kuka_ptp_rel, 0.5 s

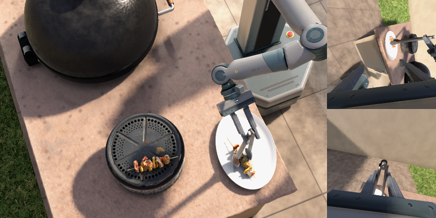R joints 105 -5 108 115 142 100 -119, 666 -527 352, 90 8 -42, 9 -100 0, 34. L joints 88 23 -83 70 -56 71 -151, 699 -19 312, -15 -69 -71, -15 -69 71, 128. Torso joints 865. Camera 1067 -931 2080, -34 8 -94, 36 93 -5

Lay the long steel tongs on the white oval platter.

R: PTP_REL {A1 7.97, A2 -0.68, A3 -1.78, A4 0.92, A5 -7.62, A6 -2.16, A7 0.63}
R: GRIP(32.4)
L: PTP_REL {A1 0.11, A2 0.11, A3 0.02, A4 0.21, A5 0.02, A6 0.00, A7 0.14}
SET_torso({t1 -1.1})
